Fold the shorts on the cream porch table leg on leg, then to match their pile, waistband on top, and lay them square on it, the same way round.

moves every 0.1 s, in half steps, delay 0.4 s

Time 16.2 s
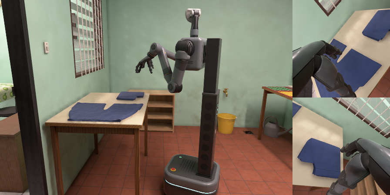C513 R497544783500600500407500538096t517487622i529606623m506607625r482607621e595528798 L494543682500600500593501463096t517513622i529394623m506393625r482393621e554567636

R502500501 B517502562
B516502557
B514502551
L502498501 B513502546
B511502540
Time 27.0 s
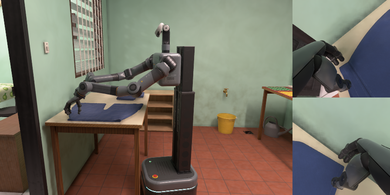C513 R348610726500600500400500508051t517513623i527581625m506581624r484581621e460557743 L367610619500600500600500492051t517487623i527419624m506419624r484418621e480566603

R500522502 L500522502
R500520502 L500518502
R500514502 L500512502
R500508500 L500508500
hold
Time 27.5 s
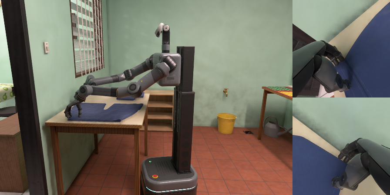C513 R348616727500600500400500508051t517513623i527581625m506581624r484581621e460558741 L367616619500600500600500492051t517487623i527419624m506419624r484418621e480566603

hold
hold
hold
R500502500 L500504500
R502504500 L502506500
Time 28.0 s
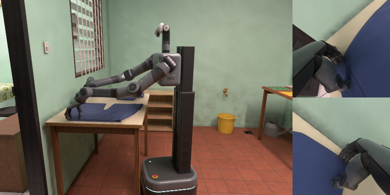C513 R348619727500600500400500508051t517513623i527581625m506581624r484581621e460558740 L367618619500600500600500492051t517487623i527419624m506419624r484418621e480566603

R500506500 L502508500i500500501
R500508500 L500512500t500501501m500500501
L500512500
R500506500 L502514500m500499501
R498506500
Lt501500500i500498500
hold
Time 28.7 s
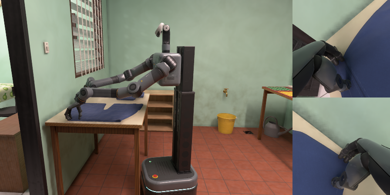C513 R348620727500600500400500508051t517513623i527581625m506581624r484581621e460559739 L367618619499600500600501492051t516488624i527420625m506420625r484418621e480566604

hold
Lm500498501
hold
R496502500
Lt501501499i500498499m500498500
R496504499
Lm500497500
L502514500i500498500
